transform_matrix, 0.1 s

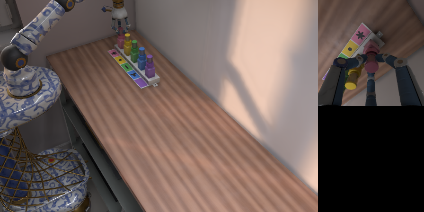R 657 179 141, 0 1 -100, 98 19 1, 22, tips 0 -17 145, 16 10 145, -18 10 145. Base. Camera -37 -1340 1110, 39 62 -69, 85 -53 1
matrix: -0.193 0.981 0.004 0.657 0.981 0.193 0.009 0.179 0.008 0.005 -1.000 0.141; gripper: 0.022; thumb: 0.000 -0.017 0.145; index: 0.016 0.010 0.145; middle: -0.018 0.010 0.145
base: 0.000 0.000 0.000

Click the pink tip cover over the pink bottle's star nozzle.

matrix: -0.193 0.981 -0.009 0.656 0.981 0.193 0.006 0.179 0.007 -0.008 -1.000 0.124; gripper: 0.007; thumb: 0.000 0.008 0.130; index: -0.015 -0.009 0.122; middle: 0.014 -0.008 0.123
